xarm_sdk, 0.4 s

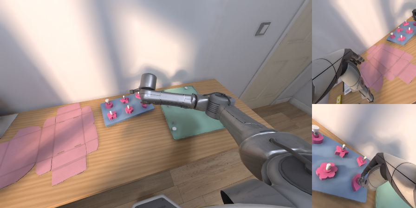R 706 -88 74, 0 0 -100, 100 1 0, 3, tips 16 37 134, 18 63 136, 7 48 72, -11 45 63. L 380 500 325, 0 0 -100, -100 0 0, 104, tips 9 10 133, 25 -112 135, 7 -113 135, -11 -113 131. Base. Head -15 44. Camera 133 -19 596, 69 -18 -70, -26 -97 0
right.set_servo_cartesian([706.5, -88.5, 73.9, 179.9, 0.2, 90.6])
right.set_gripper_position(25)
right.move_thumb(16.2, 36.6, 134.5)
right.move_index(17.6, 63.3, 136.1)
right.move_middle(6.7, 48.2, 71.6)
right.move_ring(-10.6, 45.0, 63.3)
left.set_servo_cartesian([380.3, 500.4, 324.9, 179.9, -0.1, -90.0])
left.set_gripper_position(850)
left.move_thumb(8.8, 9.9, 133.1)
left.move_index(24.9, -112.4, 134.9)
left.move_middle(6.5, -112.6, 135.3)
left.move_ring(-11.4, -113.3, 131.3)
base.move(0.0, 0.0, 0.0)
head.move(-14.9, 44.3)

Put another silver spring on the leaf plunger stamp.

right.set_servo_cartesian([707.1, -88.3, 60.8, 179.9, 0.1, 90.6])
right.set_gripper_position(0)
right.move_thumb(17.1, 42.7, 133.0)
right.move_index(18.4, 57.2, 134.4)
right.move_middle(6.7, 48.1, 71.4)
right.move_ring(-10.6, 45.1, 63.2)
left.set_servo_cartesian([380.2, 500.3, 325.0, 179.9, -0.1, -90.0])
base.move(-0.1, 0.1, 0.0)
